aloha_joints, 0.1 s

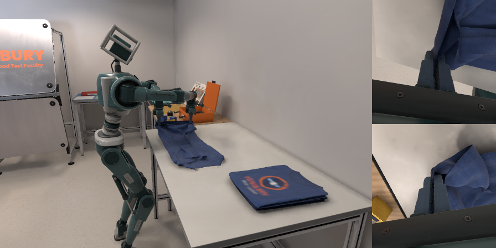R joints 81 -7 -93 46 -89 74 58, 546 91 87, 1 18 -98, -9 -98 -18, 3. L joints 82 32 -100 127 -104 93 92, 304 114 86, 1 18 -98, -9 -98 -18, 4. Torso joints 423. Base. Camera -135 -1533 581, 35 89 -28, 93 -37 -1
[1.424, 0.550, -1.754, 2.224, -1.818, 1.619, 1.609, 0.04, 1.422, -0.116, -1.623, 0.810, -1.550, 1.299, 1.009, 0.03, 0.423, 0.000, 0.000, 0.000]

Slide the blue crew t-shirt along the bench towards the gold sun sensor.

[1.406, 0.572, -1.793, 2.223, -1.870, 1.618, 1.600, 0.00, 1.388, -0.155, -1.617, 0.744, -1.552, 1.253, 0.976, 0.00, 0.423, 0.000, 0.000, 0.000]
